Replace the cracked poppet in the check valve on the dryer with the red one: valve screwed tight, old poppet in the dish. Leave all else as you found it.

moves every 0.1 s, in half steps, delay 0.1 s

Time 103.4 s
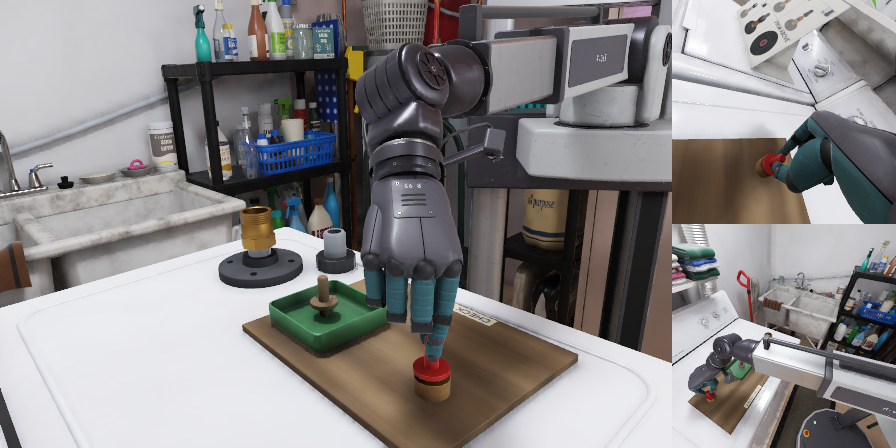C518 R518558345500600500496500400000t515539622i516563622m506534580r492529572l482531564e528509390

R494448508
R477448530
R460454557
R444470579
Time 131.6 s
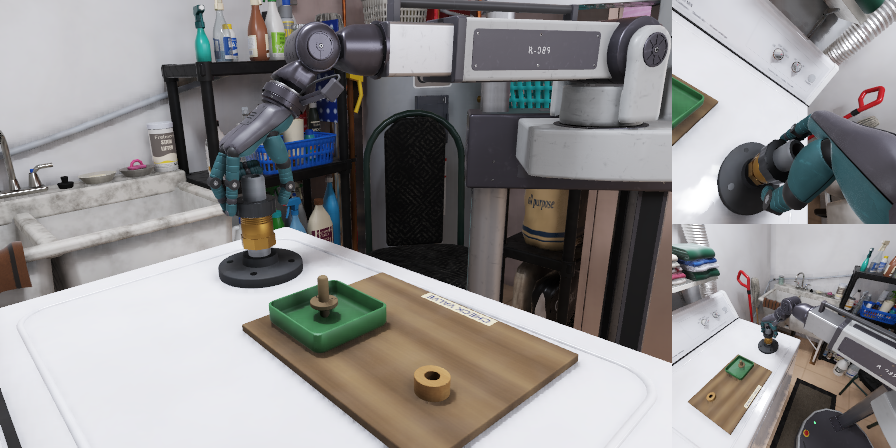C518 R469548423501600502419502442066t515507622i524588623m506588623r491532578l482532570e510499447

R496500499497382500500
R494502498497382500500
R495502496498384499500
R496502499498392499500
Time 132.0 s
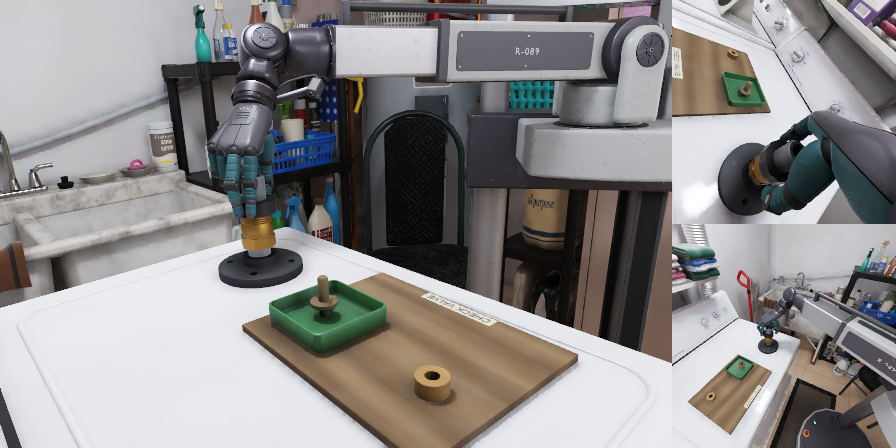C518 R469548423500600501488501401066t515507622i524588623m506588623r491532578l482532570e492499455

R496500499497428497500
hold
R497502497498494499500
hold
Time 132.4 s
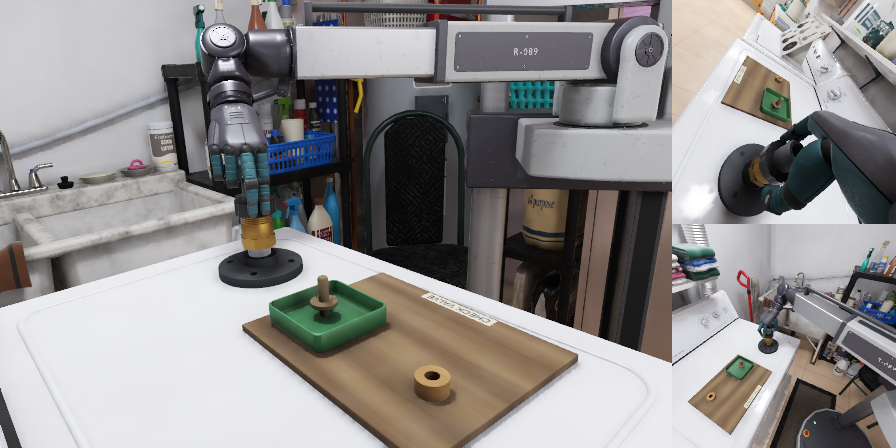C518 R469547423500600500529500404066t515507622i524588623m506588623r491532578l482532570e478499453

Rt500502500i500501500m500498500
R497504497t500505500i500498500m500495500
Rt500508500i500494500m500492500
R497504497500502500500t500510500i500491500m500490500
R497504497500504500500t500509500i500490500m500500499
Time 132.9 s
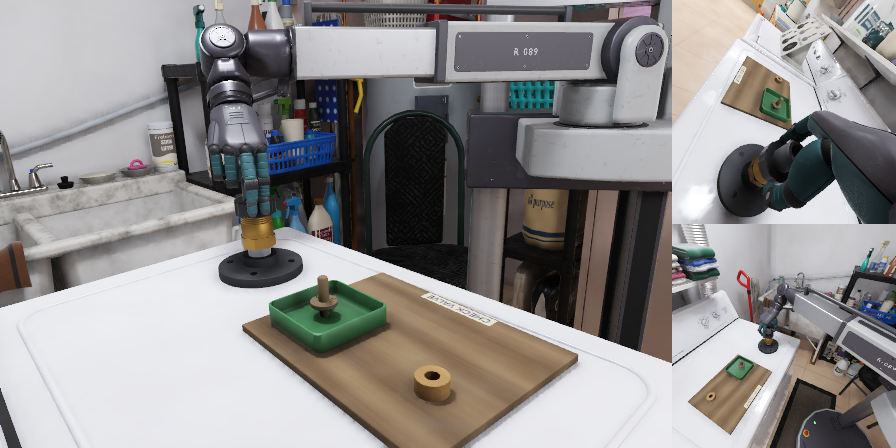C518 R469547423500600500529500404056t515512622i524584623m506584623r491532578l482532570e477499453

R497504500500506500500t500499500i500501500m500499499
R497504500500516500500t501503499i500499500m500495499r500499498l500500499
R497504500500552500500t502510498i499495500m500490499r500499496l501499496
R498504499500590500500t502515497i499491500m500489498
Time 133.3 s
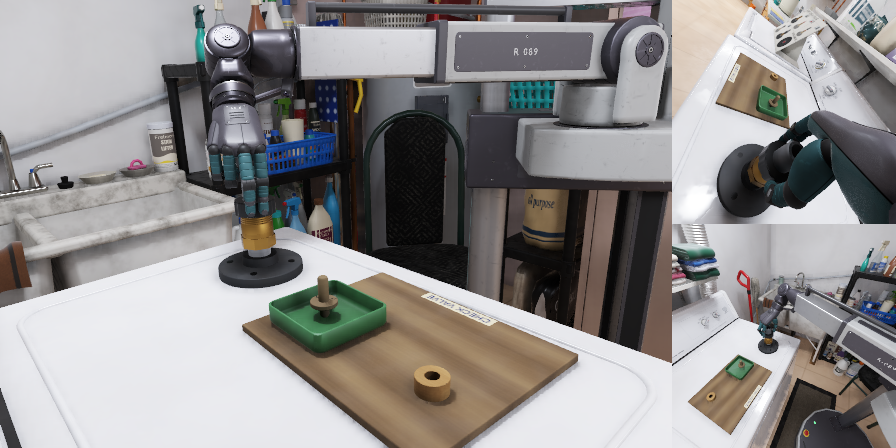C518 R469547423500600500519500402054t515514622i524583623m506583623r491531578l482532569e479499453

R498504499500610500500t501514498r500499496l502499496
R498504499500614500500t501516498i499489500m499487498r500499496l502500496
R498504499500616500500t501516497r500499496l501500496
R497506500500616500500r500499496l501499496
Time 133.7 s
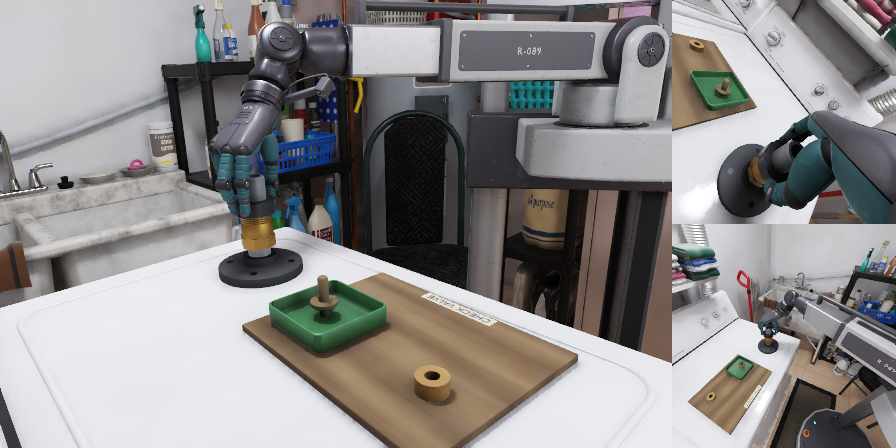C518 R469547423501600500445501416052t515515622i524582623m506582623r492530573l484531564e498499454

R497506500502616501500i499491499m500489498r500499496l500499496
R498506499502616501500r500499496l500500496
R498506499502614501500r500499496
R498506499502616501500t499517497i499491500r500499496l500500498
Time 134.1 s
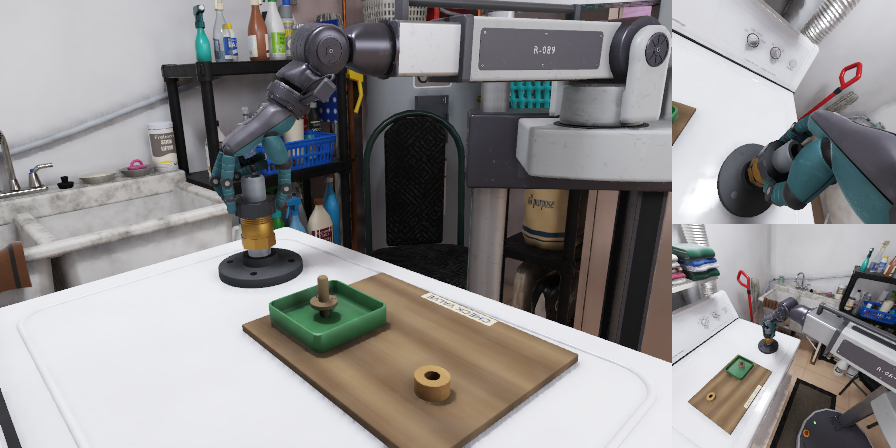C518 R469547423501600499401501484052t516514622i524582623m506581623r492529569l483531559e513499442

R497506500503616500500r500500496
R496506499503616500500
R496506499503618500500
R497506500501616498500i499492500r500500497
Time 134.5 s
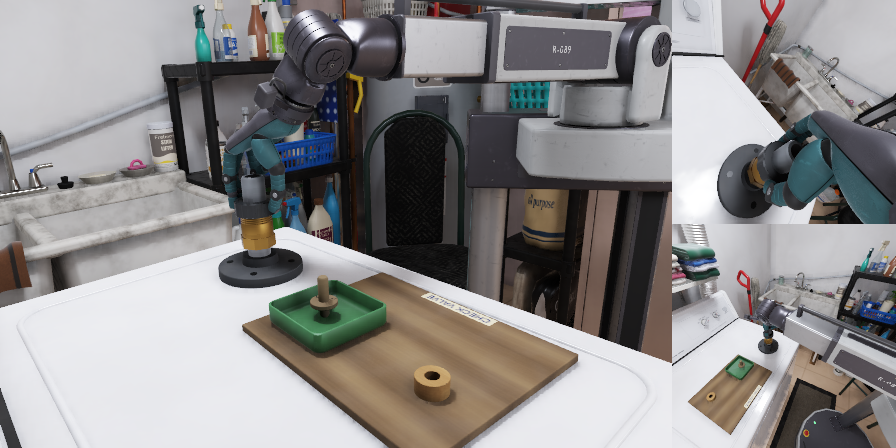C518 R469547422500600499421501562052t515514622i524581623m506580623r492529565l483531557e511499423

R497506500503616497500
R497506500503608497500
R497506500503572497500
R497506500
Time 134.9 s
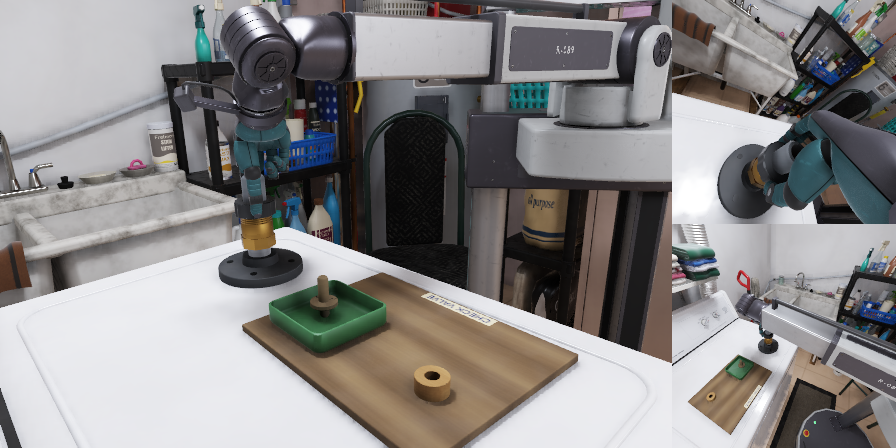C518 R469547423499600499487501599052t514513622i524580623m506580623r492528564l483530556e495499409

hold
hold
R498504499500500500500
hold
Rt503518497i499494500m500491499
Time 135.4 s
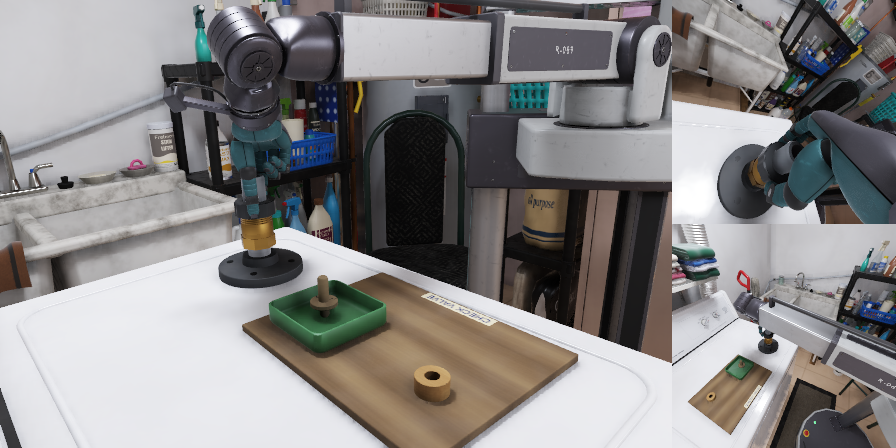C518 R469547422499600499493501600052t514513622i524580623m506580623r492528564l483530556e492499407

hold
R498504499500500500500
hold
Rt502519496
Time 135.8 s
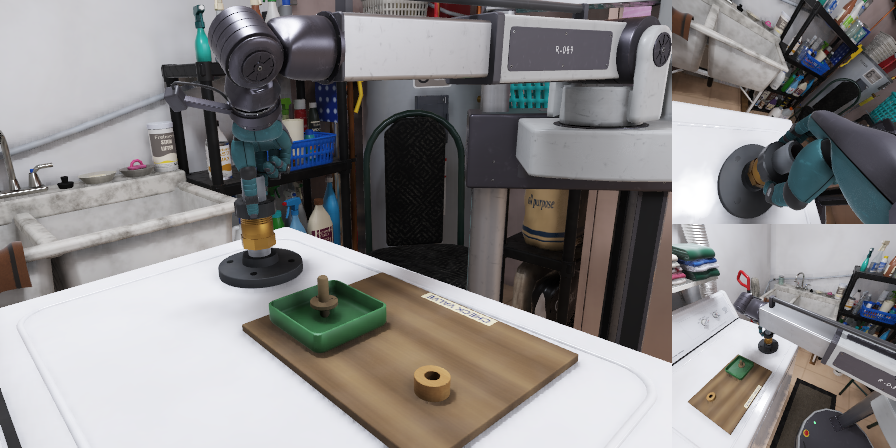C518 R469547422499600499493501600052t515513622i524580623m506580623r492528564l483530556e492499408

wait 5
R497506500501500498500t501514498i499494500m500493499
Rt500506500i500498500m500497500r500500499
R497506500501498498500t500499500i500501500m500501500r500500501
Rr499500500
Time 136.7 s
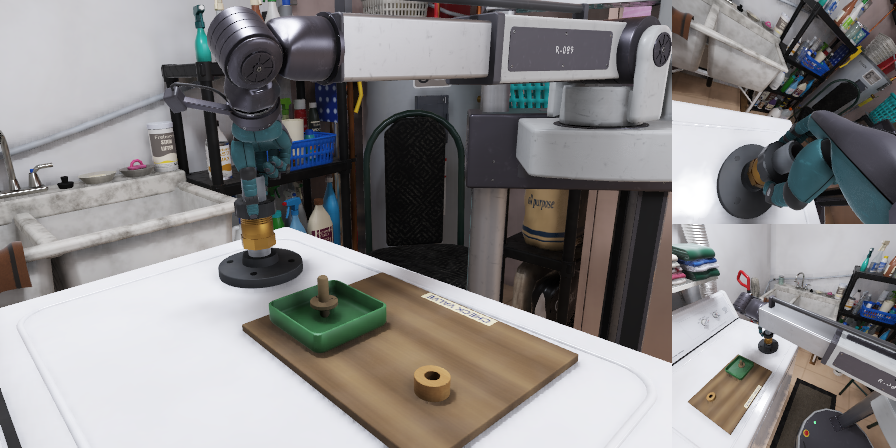C518 R469547423500600500492500600053t515512622i524581623m506580623r492528564l483530557e492499407

R497506500501494498500i500501500m500501500r500500499
R496506499500484500500t500500499i500502500m500502500r500500499
R497506497500448500500t500498500i500503500m500503500
R498506499500410500500t499495500i500506500m500507500r500500503l500500502
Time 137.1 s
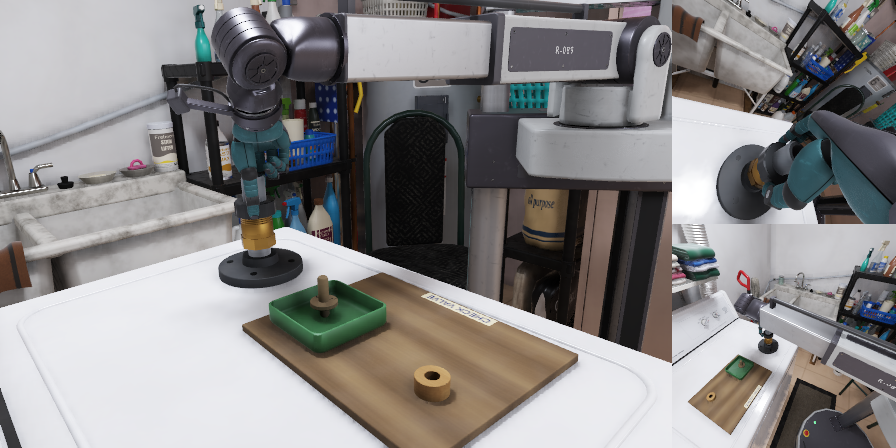C518 R468548423500600500483500599056t516511622i524583623m506582623r492528565l483530557e493500408

R500504500500390500500t499495500i500505500r500501506l500501508
R498502499499384502500t499498500l500500506
R498502499499384502500l500500506
R498502499500384503500t500501500r499502505l500501506
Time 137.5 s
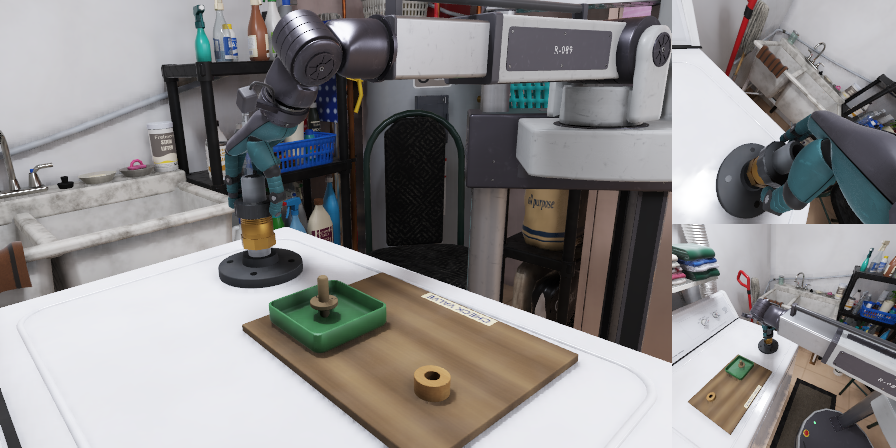C518 R469548423502600500418501558067t515506622i524588623m506588623r492529571l483531563e508500419

R498502499499384504500r499502505
R498502499497384503500r499502504l500501505
R498502499497386503500r500501503
R496500499499386502500r500500502l500501502
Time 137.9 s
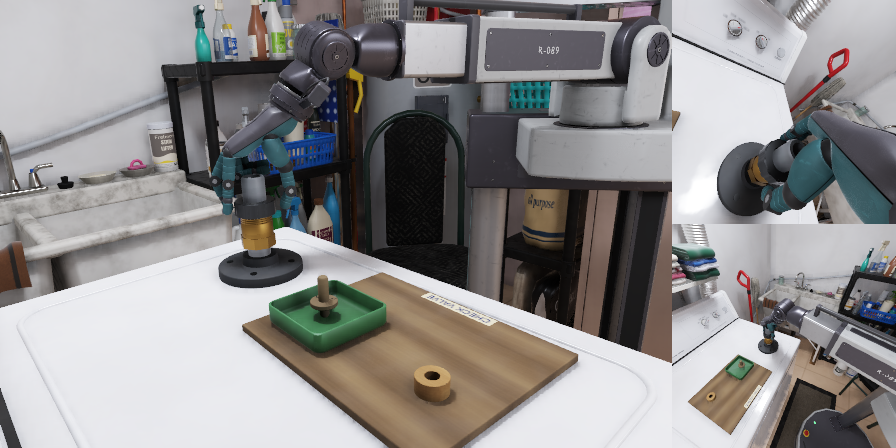C518 R469548423501600501402501479066t515507622i524588623m506588623r491531576l482531568e514500438

R496500499497384500500l500501502
R496502499497384500500
R496502499497384500500
R496502499497384500500
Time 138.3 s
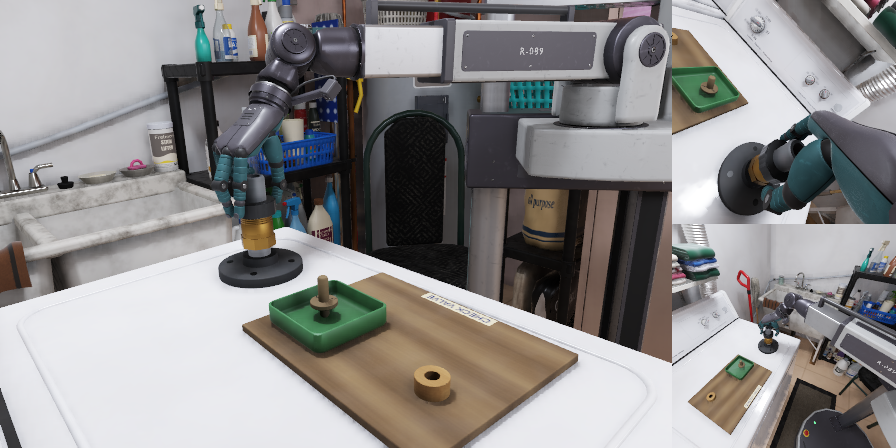C518 R469548423500600502449501414066t515507622i524588623m506588623r491531578l482532570e502499453

R494502498497384497500
R496502499497392497500
R497502497498430499500
R497502497500472497500
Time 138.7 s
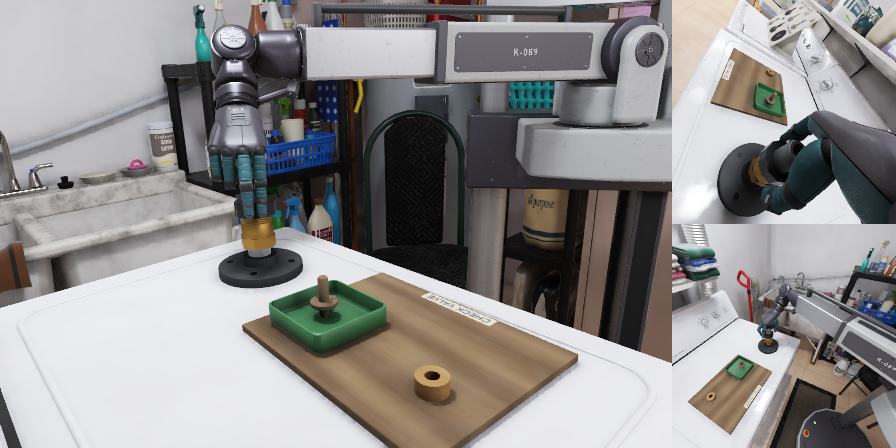C518 R469548423499600500524500403066t515507622i524588623m506588623r491531578l482532570e481500454

hold
hold
Rt500502500i500501500m500498500
Rt500505500i500497500m500495500
R498504499500502500500t500509500i500494500m500492500
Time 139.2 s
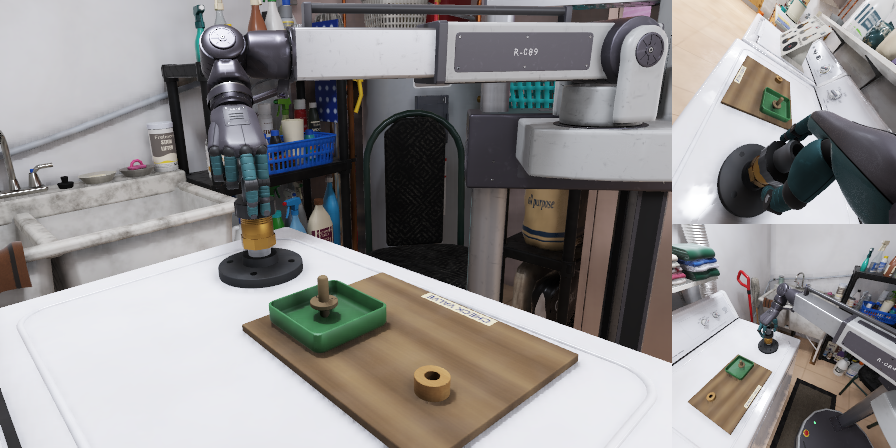C518 R469548423500600500529500404066t515507622i524588623m506588623r491531578l482532570e477500453

R498504499500504500500t500511500i500491500m500490500
R496504499500506500500i500490500m500500499
R496504499500516500500t500496500i500501500m500499499
R497504500500552500500t501502499i499499500m500495499r500499498l501500499
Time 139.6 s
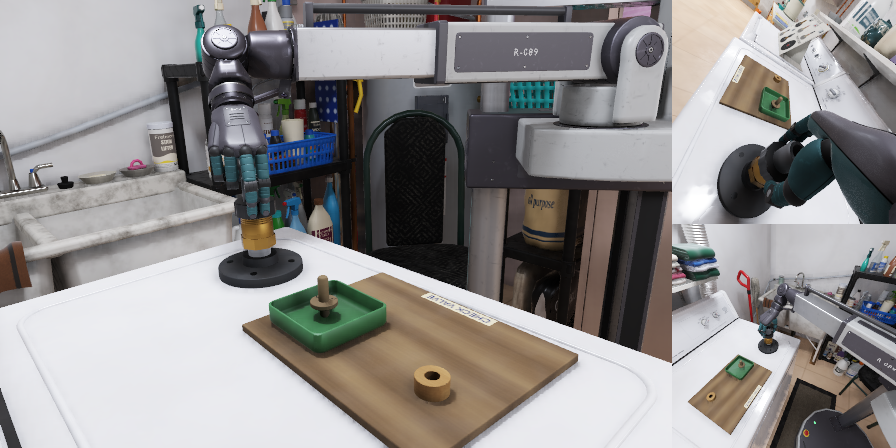C518 R469548423500600500527500404054t515514623i524582623m506583624r491531578l482532570e478500453

R497504500500590500500t501510498i499495500m500490499r500499496l501499497
R498504499500610500500t501516497i499491500m500488498l502499496
R498504499500614500500r500499496l502499496
R498504499500616500500t501516497i499489499m499487497r500499496l502500496
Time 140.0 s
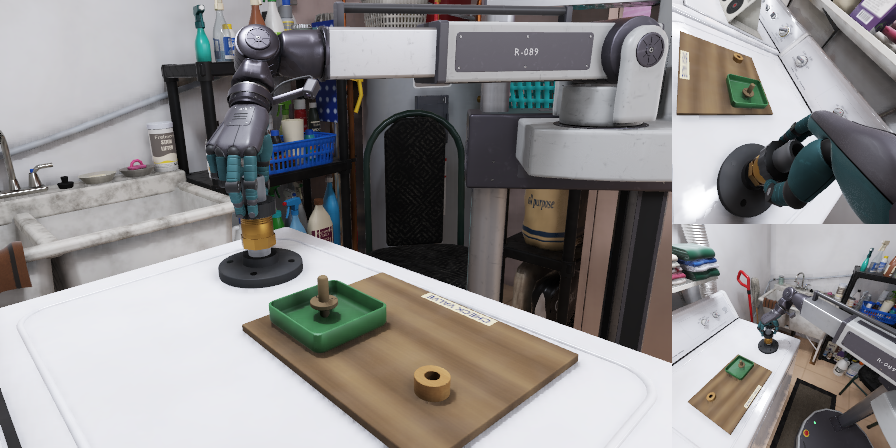C518 R469548423501600500473501404053t515514622i524582623m507582623r492531576l483531567e492500455

R497504500502616501500m499487498r500499496l501499496
R497504500502616501500r500499496l501499496
R498504499502616501500t500516497m500488498r500499496l500499496
R498506499502616501500
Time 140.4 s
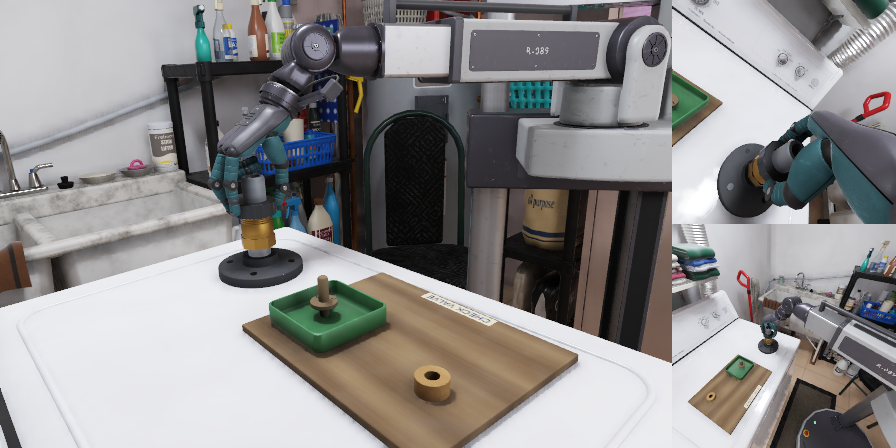C518 R469548423501600500411501454052t516514622i524581623m506581623r492529572l484530562e510500446

R498506499502616501500i499491500m500489498r500499496l500500498
R498506499503616500500t499517497r500499496l500501498
R497506500501616498500
R496506499503616497500m500490498r500500496
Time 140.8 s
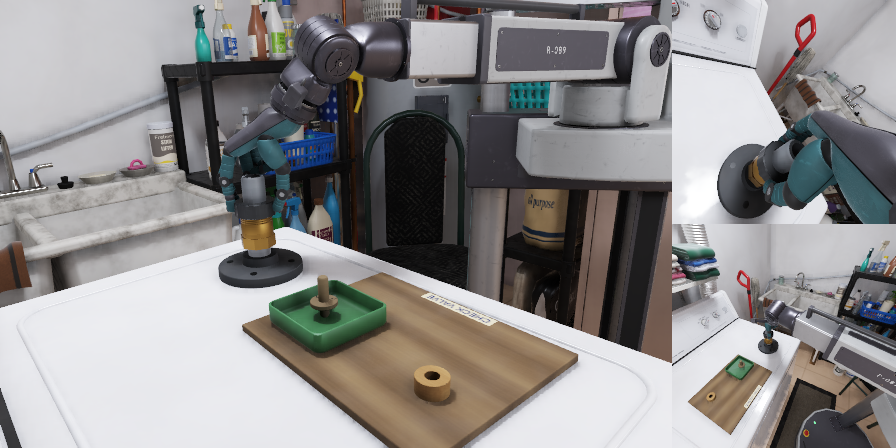C518 R469548423500600499406501535052t516514622i525581623m506581623r492528568l483530559e514500428

R496506499503616497500
R497506500503616497500
R497506500503608497500
R497504500503570497500
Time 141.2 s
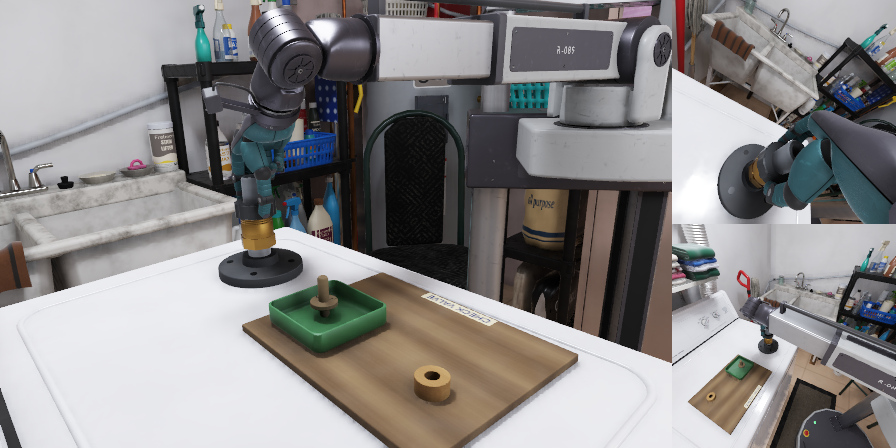C518 R469548423499600499462501593052t514513622i524580623m506580623r492528565l483531557e500500411

R497504500503528497500
Rt503518497i498494500r500501498l501500500
hold
R498504499500500500500
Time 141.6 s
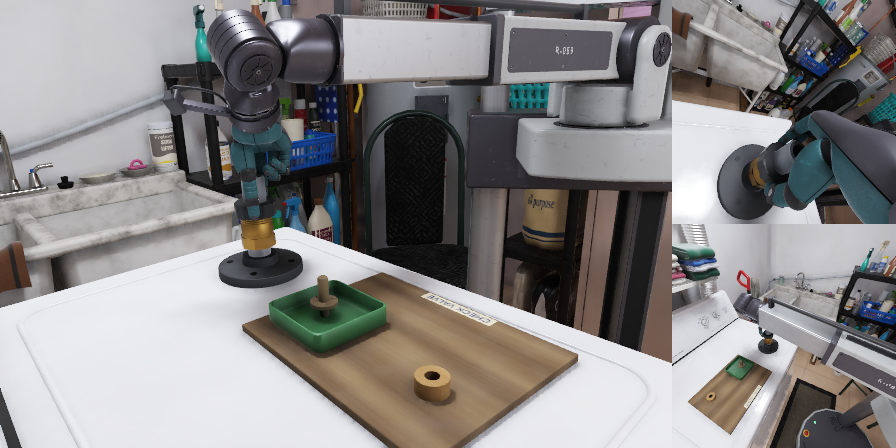C518 R469548423499600500493500600052t513513622i524579623m506580623r492528565l483531557e492500407

hold
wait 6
Rt502517497m500492499
Rt501509499i500497500m500496500r500500499
R497506500500500497500t499500500i500501500m500500499r500500501
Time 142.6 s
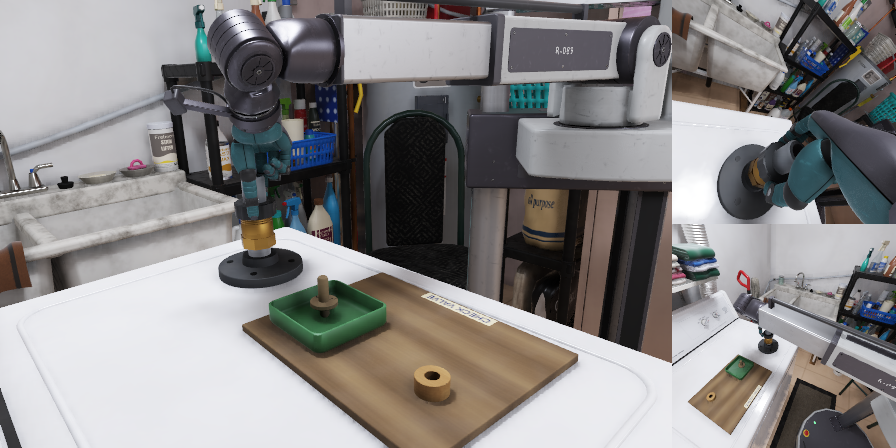C518 R469548423499600500493500600052t514513622i523580623m506580623r492529565l483531557e492500407

R497506500500498497500t500499500m500501500r499500500
R497506500498496499500r500500499
R498504499500494500500t500499500i500501500m500501500r500500499
R498504499500486500500t500499500i500502500m500502500
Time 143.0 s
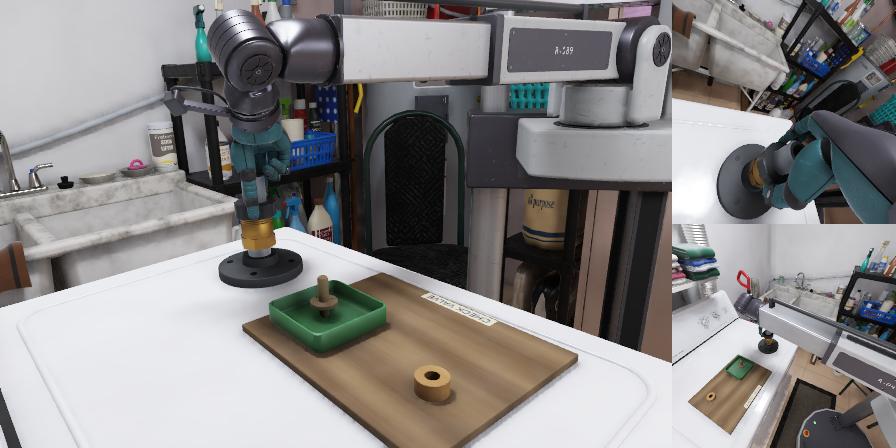C518 R469548423500600500491500600055t515510623i524581623m506581623r492529565l484531557e492500408

R497504497500448500500t500495499i500506500m500506500r500500501l500500501
R497504497500410500500r499501505l499500502
R498502499502388501500r499501506l499501507
R498502499500384503500t499500500i500502500m500502500l500500508
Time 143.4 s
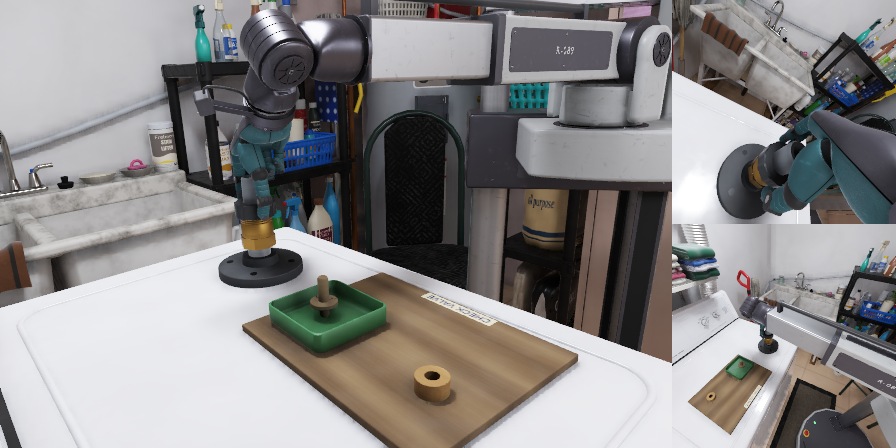C518 R469548423501600500449501586065t515506622i524587623m506587623r492529568l483531558e500500411

R498504499499384502500t500501500r500502508l500501510
R500504497499386502500
R498502499497384503500r500501503l499501505
R498502499497384503500r499500501
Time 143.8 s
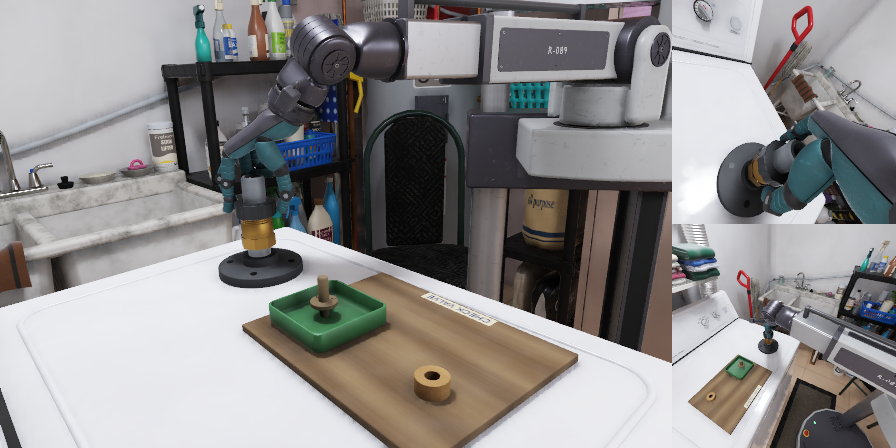C518 R469548423502600501402501520066t515506622i524588623m506588623r492531577l483531568e513500428

R497500500497386503500l500501502
R497502500499386502500r500500501
R496502499497384500500
R496502499497384500500
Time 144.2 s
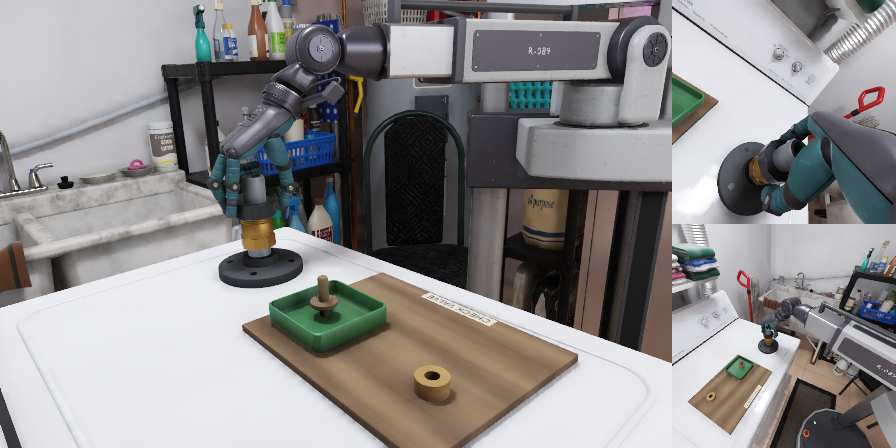C518 R469548423501600502419502442066t515506622i524588623m506588623r491531578l482532570e510500447

R496500499497384500500
R496502499497384500500
R494502498498384499500
R496502499498392496500
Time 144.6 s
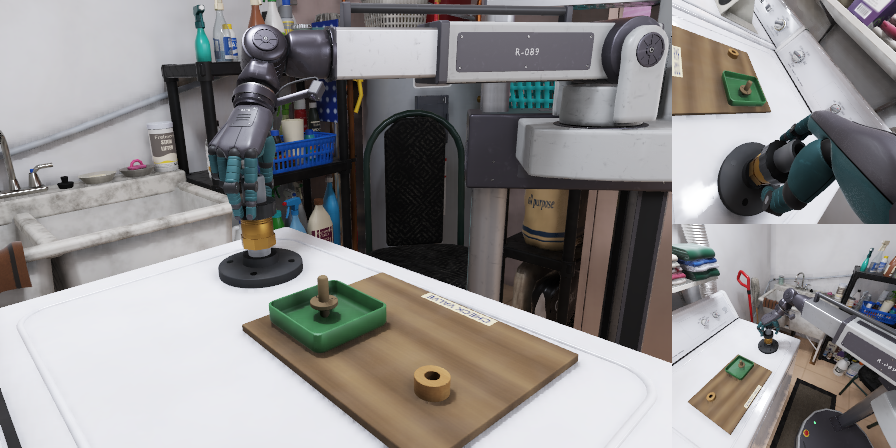C518 R469548423499600501488501401066t515506622i524588623m506588623r492531578l482532570e492500455

R497502497498430496500
R497502497500472497500
hold
hold
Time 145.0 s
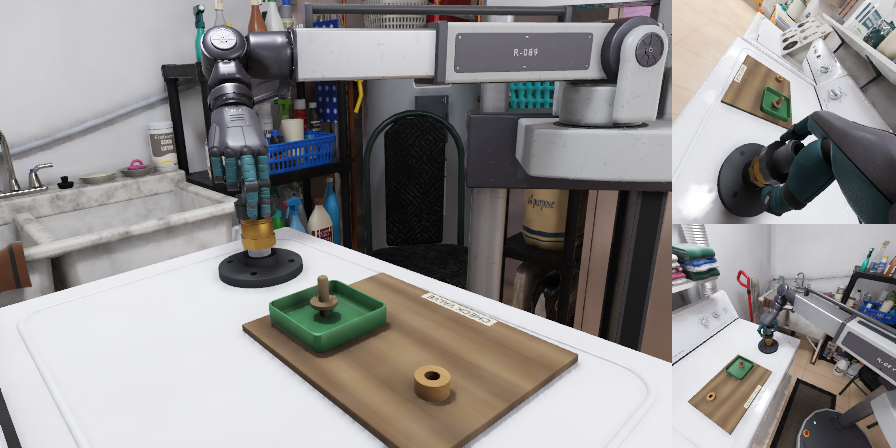C518 R469548423500600500529500404066t515506622i524588623m506588623r492531578l482532570e478500453

R496504499t500501500i500501500m500498500
Rt500504500i500498500m500495500
R498504499500502500500t500508500i500494500m500491500
R498504499500504500500t500510500i500491500m500490500
R497504497500506500500t500509500i500490500m500501500
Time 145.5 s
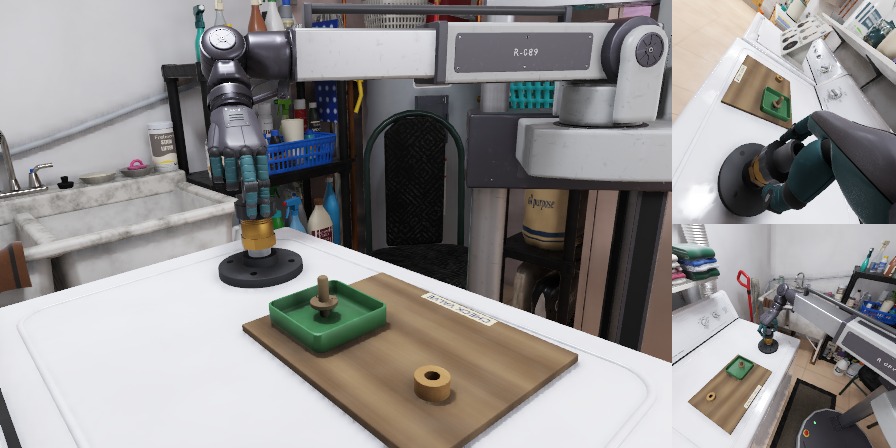C518 R469548423500600500529500404059t515510622i524585623m506584623r492531578l482532570e478500453

R496504499500514500500t500501501i500501500m500499500
R497504500500552500500t501503500i499499500m500496499r500500498l500500499
R497506500498592499500t501510498i499495500m500490498r500499496l501499496
R498506499498610499500t502515497i499491500m500489498
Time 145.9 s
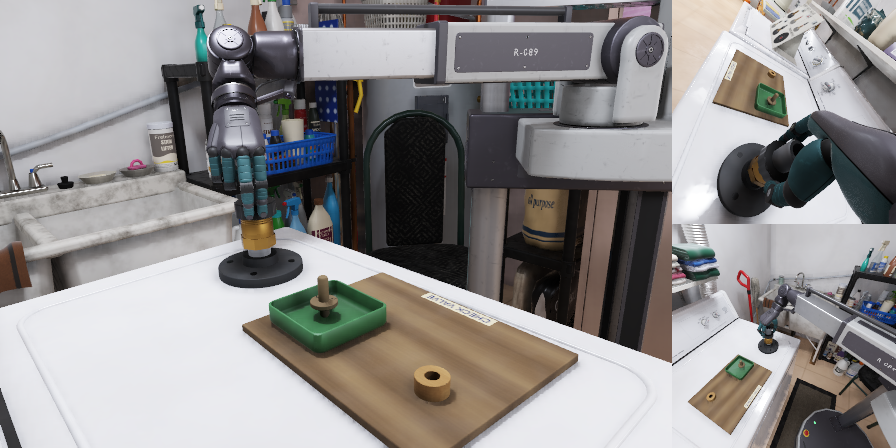C518 R469548423500600501512501401055t515513623i524584623m506583623r492531578l482532570e482500454

R498504499500614500500r500499496l502499496
R498504499500616500500t502516497i499489499m500488498r500499496l502500496
R498504499500616500500r500499496l501500496
R498506499502614501500t501516497r500499496l501499496
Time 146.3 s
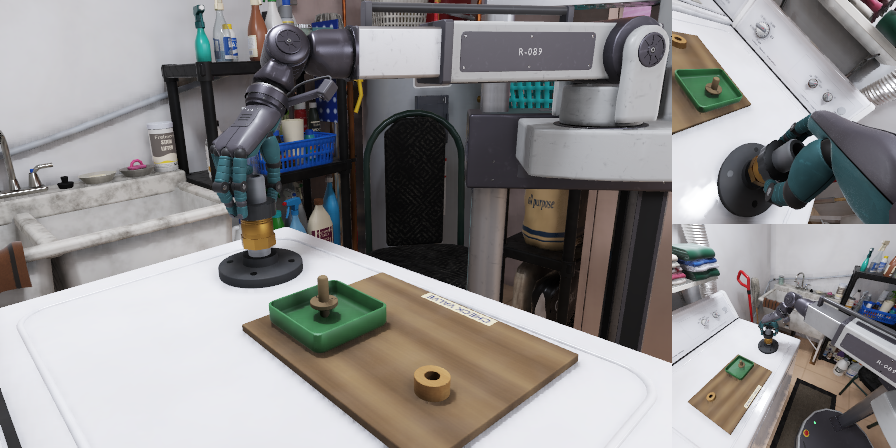C518 R469548423502600500436501423052t515514622i524582623m506581623r492530574l483531565e503500452

R498506499502614501500i499491500r500499496l500499496
R498506499502616501500r500499496l500500496
R498506499502616501500r500499496
R497506497503616500500t500517497r500499496l500501498
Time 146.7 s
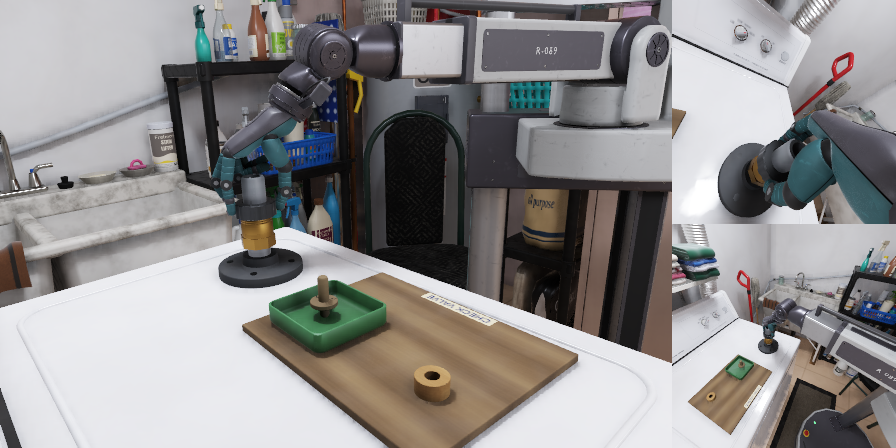C518 R469548423502600499400501494052t516514622i524581623m506581623r492529569l483530559e514500438

R496506499503616500500
R496506499503616500500r500500497
R496506499503616497500
R496506499503616497500
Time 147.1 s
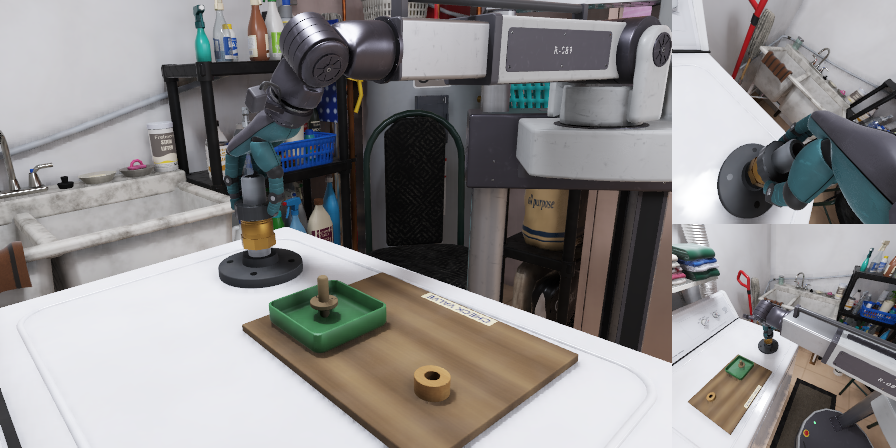C518 R469548423500600499428501570052t515513622i524580623m506580622r492528566l483531557e509500419

R496506499503608497500
R496506499503570497500i499493500m500492499r500501498
R497506500503528497500
R497506500
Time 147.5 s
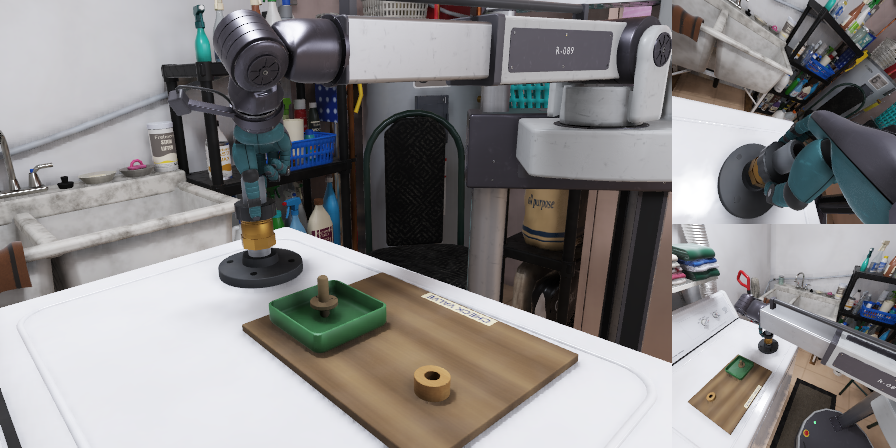C518 R469548422499600500490500600052t513513622i524580623m506580623r492528565l483531557e493500408

hold
R498504499500500500500
Rt504518496m500491498
hold
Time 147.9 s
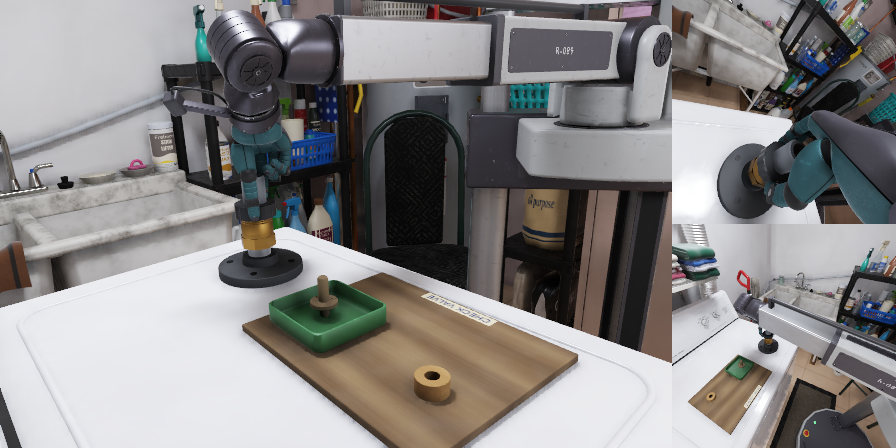C518 R469548422500600500493500600052t514513622i524580623m506580623r492529564l483531557e492500407

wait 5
Rt502517497
Rt501508499i500497500m500496500
R494506500t500499500i500501500m500501500r500500501
R494506500501498498500r500500501
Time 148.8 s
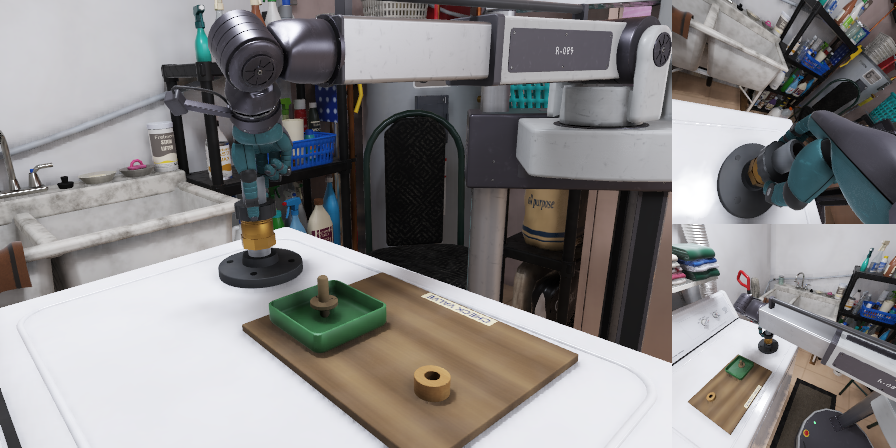C518 R469548422499600500493500600052t515513622i524581623m506580623r492529564l483531557e492500407

R497506500501496498500i500501500m500501500r500500499
R497506500501494498500t501500500i500501500m500501500r500500499
R497506500500486500500t501499500i500502500m500502500
R498506499500448500500t500495500i500506500m500506500r500500501l500500501
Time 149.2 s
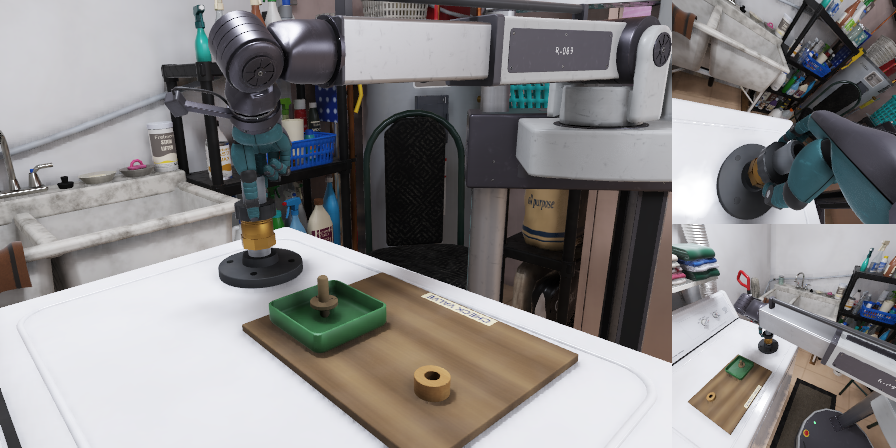C518 R469548423500600500490500600056t515511623i524582623m506581623r492529565l483531557e492500407

R498504499500410500500t500495499m500506500r499501507l500499505
R498502499500390500500t500497499r499501506l500500509
R498502499499384502500l500500505
R500504497500384503500t500501500r500501503l500500505
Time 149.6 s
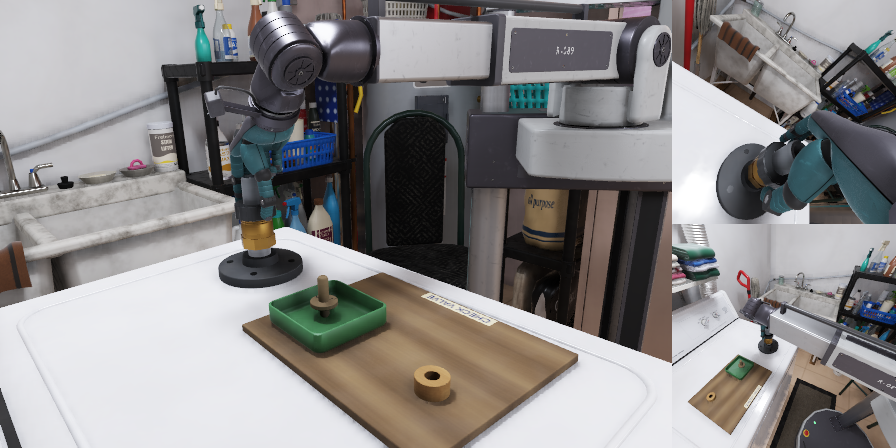C518 R469549423501600500440501580066t515506622i524587623m506587623r492529570l483531561e505500415

R500502497500384503500r500501503l500501507
R498502499499384502500r500501503
R497502500497386503500r500501503l500502505
R496502499497386503500r500500502l500501502
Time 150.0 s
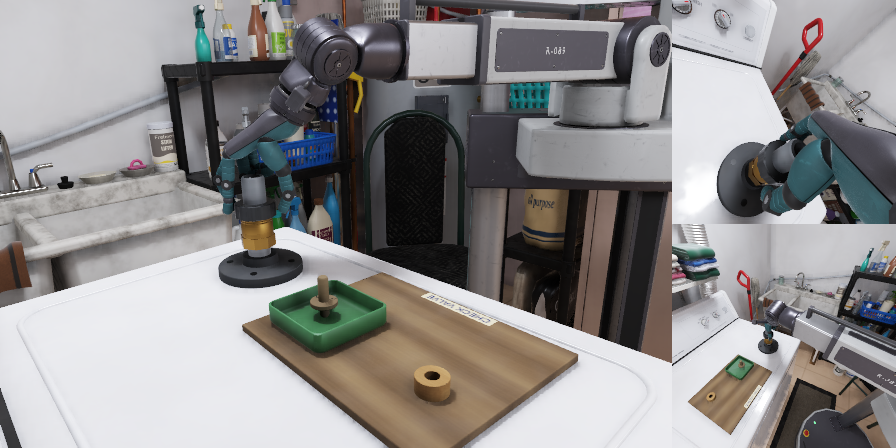C518 R469549423502600501400502509066t515507622i524588623m506588623r492531575l482531568e514500433

R496502499499384502500l500501502
R496502499497384500500
R496500499497384500500
R496500499497384500500
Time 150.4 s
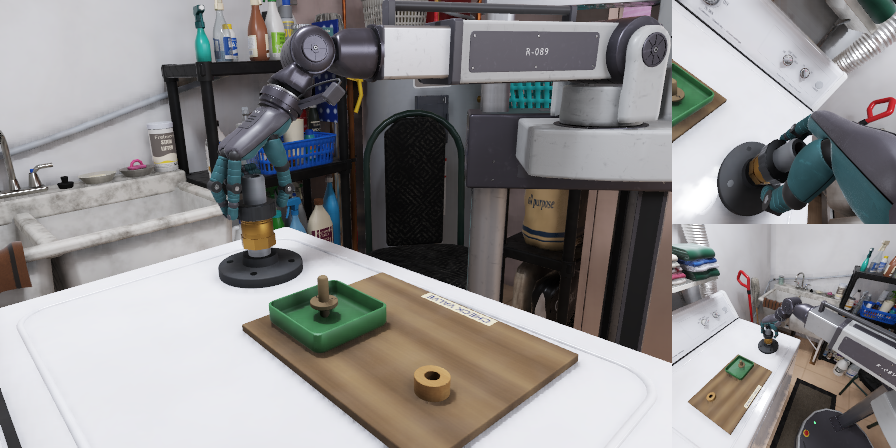C518 R469549423500600502425502434066t515507622i524588623m506588623r492531578l482532570e507500450

R497502497498384499500
R497502497497384497500
R496502499497392497500
R496502499498430499500
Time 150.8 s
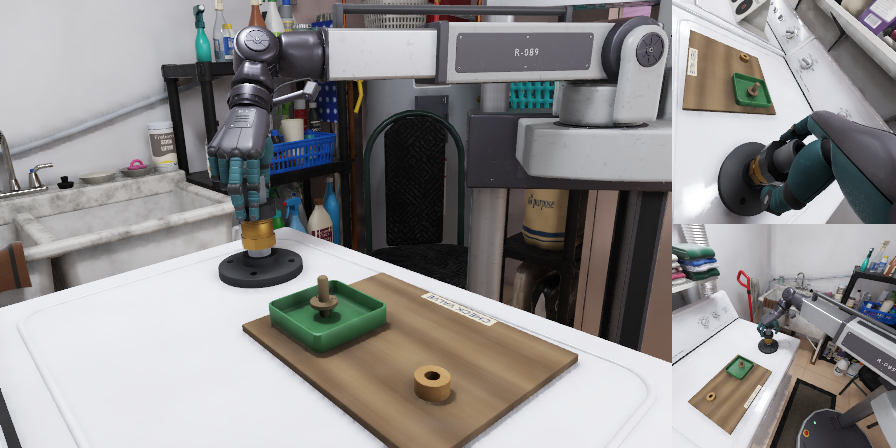C518 R469549423499600501498501400066t515507622i524588623m506588623r492531578l482532571e486500455

R497502497500472497500
R498502499
hold
Rt500501500i500501500m500498500
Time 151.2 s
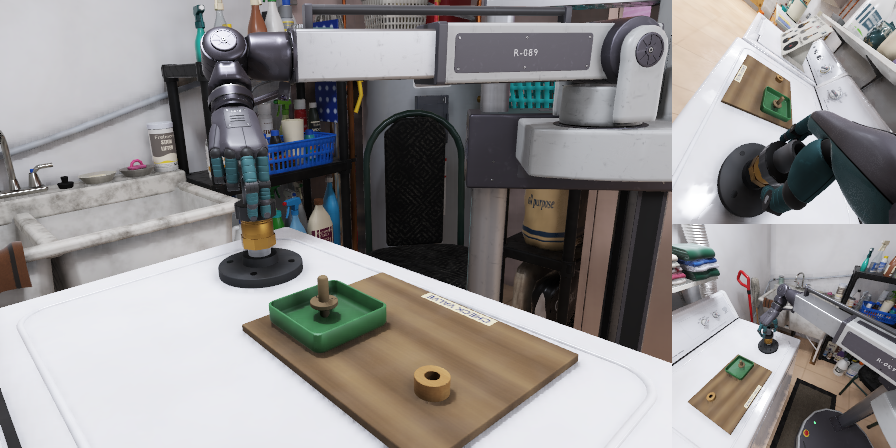C518 R469548423500600500529500404066t515507622i524588623m506588623r492531578l482532571e478500453

Rt500505500i500498500m500495500
Rt500508500i500494500m500492500
R497504497500502500500t500510500i500491500m500490500
Rt500509500i500490500m500501500
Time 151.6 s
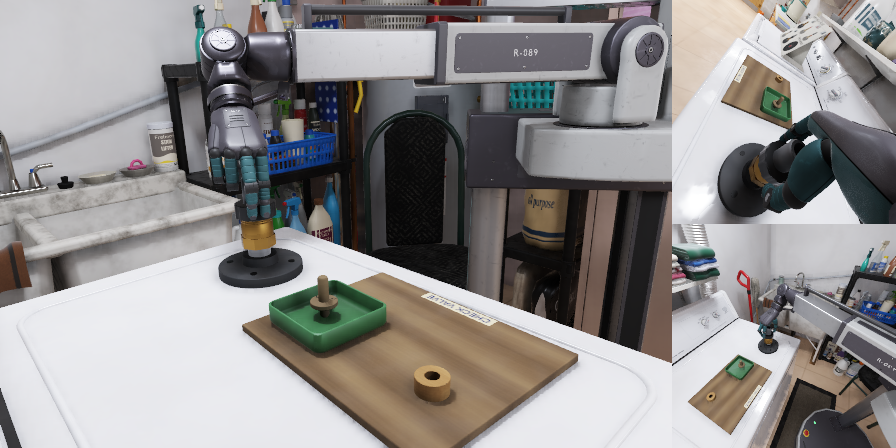C518 R469548423500600500529500404059t515511622i524585623m506584623r492531578l482532571e477500453

Rt500501501i500502500m500499500
R497506500500502500500t500509499i499497500m500493498r500500498l501500499
Rt501521495i498489500m500484497r500499496l501499496
R498508499501504498500t502531491i498482499m500480495l502499496
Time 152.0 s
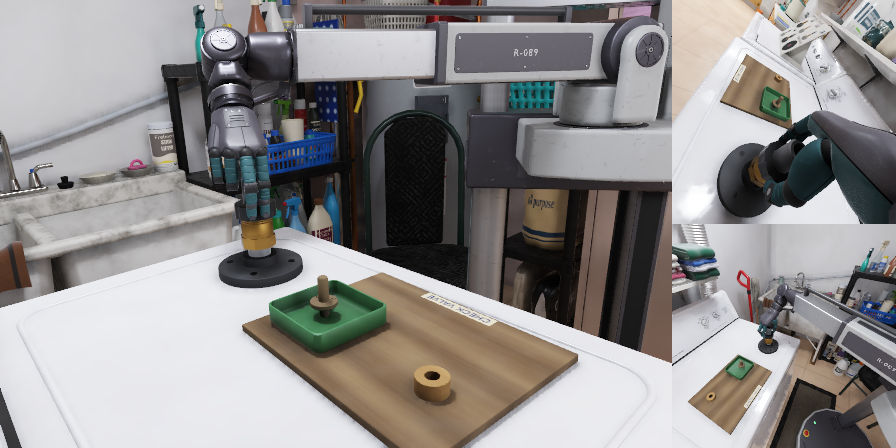C518 R469548423500600500528500404054t515514623i524584623m506584623r492531578l482532570e478500453

R497510500501506498500t503530491r500499496l502499496
R497512500500516500500t503531491i499482498m500479495r500499496l502500496
R497512500500550500500r500499496l501499496
R498512499500586500500i498482498r500499496l501499496
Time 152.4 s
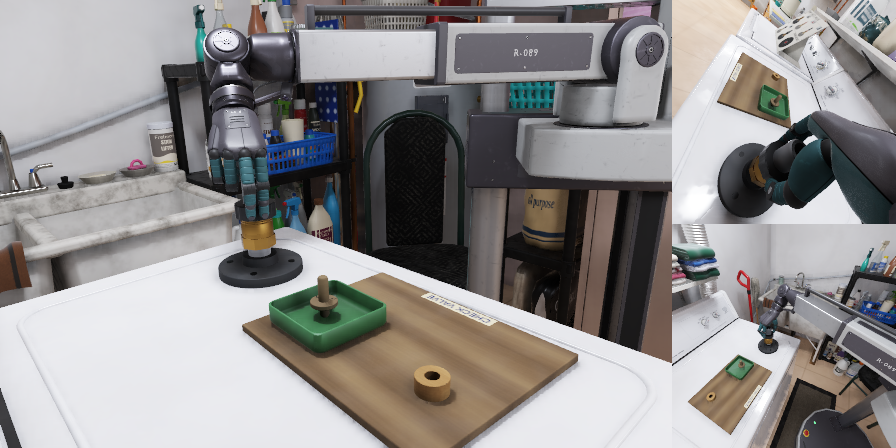C518 R469549423500600500523500403051t515516622i524581623m506582623r492530573l483531565e479501454

R497512500501604498500r500499496l501499496
R497512500500610500500t504532490r500499496
R497514500500610500500r500499496l500500498
R497514500500610500500r500499496l500501498
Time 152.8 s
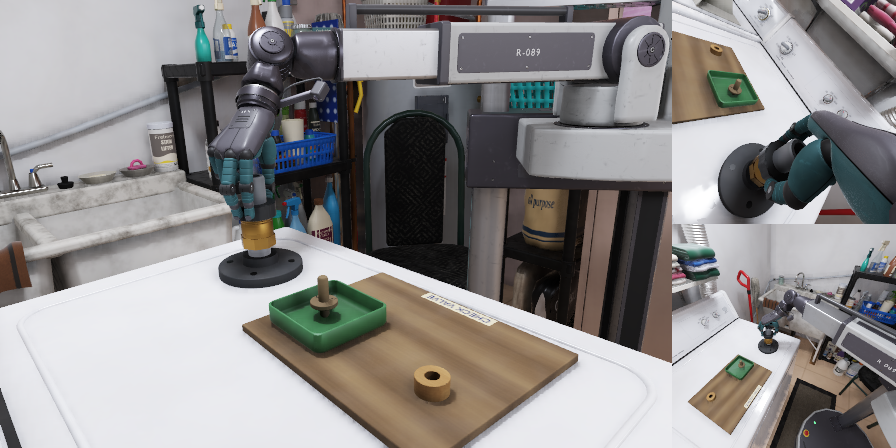C518 R469549423501600500456501410050t516515622i524581623m506581623r492529569l484530560e497500454

R498514499502610501500
R498514499502608501500
R498514499503608500500t501532490r499501498l500501499
R496514499501606498500
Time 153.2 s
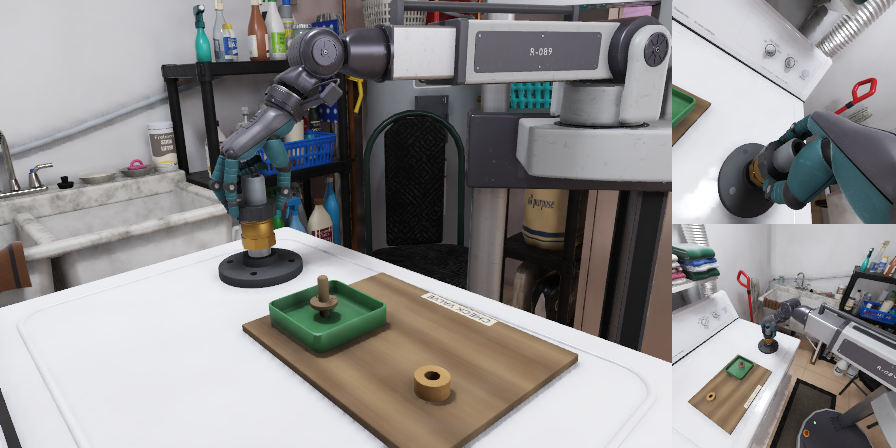C518 R469549423501600499406500467050t517516622i524581623m506581623r492528566l483531558e512501444

R496512499502586501500
R497512500503562500500m500481495r500500498
R497514500501550498500
R496514499501548498500
